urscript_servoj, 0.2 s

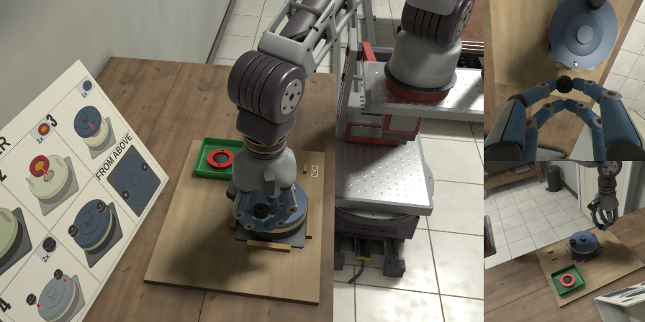R joints 30 43 76 0 62 -136, 881 -329 124, 0 0 -100, -27 96 0, 19, tips 18 -17 146, 18 18 146, -18 6 142, -18 -6 142. Torso joints 351. Base. Camera 1399 -283 720, -73 -11 -67, -15 99 0
servoj([0.5191, 0.7418, 1.3192, 0.0047, 1.0830, -2.3655])
rq_move(216)
set_thumb([0.018, -0.017, 0.146])
set_index([0.018, 0.018, 0.146])
set_middle([-0.018, 0.006, 0.142])
set_ring([-0.018, -0.006, 0.142])
set_torso([0.351])
set_base([0.000, 0.000, 0.0000])

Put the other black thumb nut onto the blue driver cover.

servoj([0.4977, 0.6766, 1.4416, 0.0034, 1.0270, -2.7624])
rq_move(246)
set_thumb([0.018, -0.005, 0.142])
set_index([0.018, 0.001, 0.140])
set_middle([-0.018, 0.002, 0.140])
set_ring([-0.018, -0.001, 0.140])
set_base([0.000, 0.000, 0.0002])
